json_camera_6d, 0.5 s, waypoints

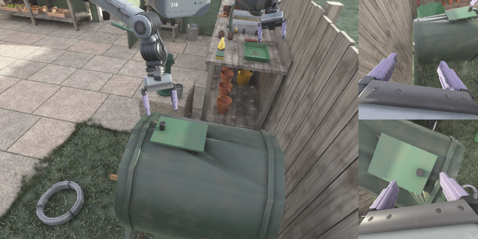R -66 -41 774, 11 94 33, -94 21 -28, 94. L 439 -393 992, -15 95 -27, -90 -2 44, 94. Base. Camera 1641, 4 -73 -68
{"right": {"position": [-0.066, -0.041, 0.774], "rotation": [0.333, 0.275, -0.902, -0.936, 0.212, -0.282], "gripper": 0.094}, "left": {"position": [0.439, -0.393, 0.992], "rotation": [-0.413, -0.309, -0.857, -0.898, -0.018, 0.440], "gripper": 0.094}, "base": [0.000, 0.000, 0.000]}

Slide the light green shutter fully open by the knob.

{"right": {"position": [-0.064, 0.017, 0.789], "rotation": [0.334, 0.279, -0.900, -0.936, 0.210, -0.282], "gripper": 0.037}, "left": {"position": [0.439, -0.393, 0.992], "rotation": [-0.414, -0.309, -0.856, -0.898, -0.018, 0.440], "gripper": 0.094}, "base": [0.000, 0.000, 0.000]}
